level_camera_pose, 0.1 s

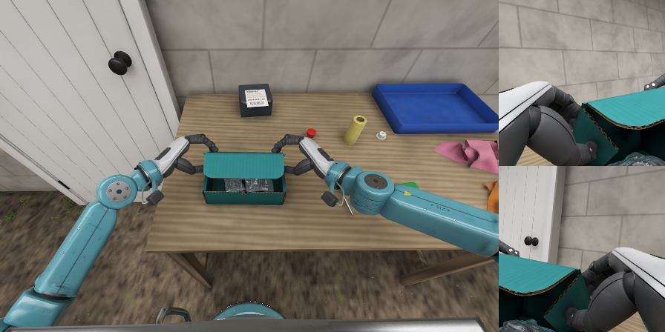R 76 435 352, -75 61 26, -11 -51 85, 27, tips 14 28 123, 21 69 125, 4 72 124. L -100 435 353, 75 61 25, -13 51 -85, 27, tips 13 -29 122, 21 -70 124, 4 -72 124. Base. Head -1 53. Camera 559, 0 80 60, 100 0 0
R519609338425561526489449585027t500500500i500500500m500500500 L475609338575561525487551415027t500500500i500500500m500500500 B500500500 E500500

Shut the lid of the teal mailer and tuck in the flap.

R519610337425560528489447584028t501500500i500499500 L475610337576560526487553416027t501500500i500501500 E501500
